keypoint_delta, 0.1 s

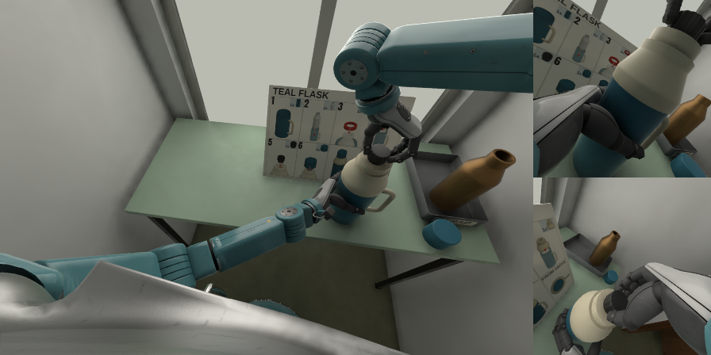R 247 358 311, 0 100 1, 96 0 -29, 34, tips 15 22 124, 24 71 125, 6 71 125. L 251 533 300, 95 31 -3, -3 0 -100, 96, tips 16 -2 126, 22 -117 114, 5 -115 122. Camera 643, 0 83 56, 100 0 0

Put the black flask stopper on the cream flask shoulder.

R500501502495500498505500498t500500500i499502500m500502500 L500503500499500512498501489t498454496i500512505m498533503
